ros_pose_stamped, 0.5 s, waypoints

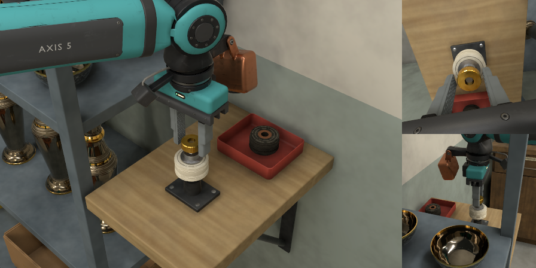R 639 -182 119, 0 0 -100, -11 99 0, 41. Camera 161 -681 708, 54 54 -64, 70 -71 -1
pose: {position: {x: 0.6385, y: -0.1824, z: 0.1187}, orientation: {x: 0.056, y: -0.998, z: 0.001, w: 0.001}}
gripper: {position: 0.0413}

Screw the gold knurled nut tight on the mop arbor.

pose: {position: {x: 0.6385, y: -0.1823, z: 0.1190}, orientation: {x: 0.089, y: -0.996, z: 0.000, w: 0.000}}
gripper: {position: 0.0251}
